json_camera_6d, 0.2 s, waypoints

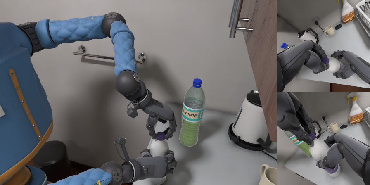R 71 214 753, 23 -5 97, 97 13 -22, 58, tips 17 10 123, 27 84 125, 6 84 125, -15 79 120. L 72 139 716, -1 85 53, -99 6 -12, 23, tips 18 -27 123, 25 -67 124, 6 -66 124, -14 -43 56. Camera 717, 0 -85 -53
{"right": {"position": [0.071, 0.214, 0.753], "rotation": [0.116, -0.990, -0.077, 0.967, 0.130, -0.219], "gripper": 0.058, "thumb": [0.017, 0.010, 0.123], "index": [0.027, 0.084, 0.125], "middle": [0.006, 0.084, 0.125], "ring": [-0.015, 0.079, 0.120]}, "left": {"position": [0.072, 0.139, 0.716], "rotation": [0.130, 0.525, -0.841, -0.991, 0.061, -0.115], "gripper": 0.023, "thumb": [0.018, -0.027, 0.123], "index": [0.025, -0.067, 0.124], "middle": [0.006, -0.066, 0.124], "ring": [-0.014, -0.043, 0.056]}}

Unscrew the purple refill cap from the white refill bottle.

{"right": {"position": [0.070, 0.215, 0.754], "rotation": [0.121, -0.990, -0.078, 0.964, 0.136, -0.228], "gripper": 0.043, "thumb": [0.019, 0.038, 0.118], "index": [0.026, 0.067, 0.123], "middle": [0.006, 0.073, 0.123], "ring": [-0.016, 0.076, 0.120]}, "left": {"position": [0.071, 0.139, 0.717], "rotation": [0.530, 0.456, -0.715, -0.848, 0.274, -0.454], "gripper": 0.007, "thumb": [0.021, -0.051, 0.115], "index": [0.024, -0.055, 0.120], "middle": [0.006, -0.055, 0.119], "ring": [-0.013, -0.042, 0.056]}}
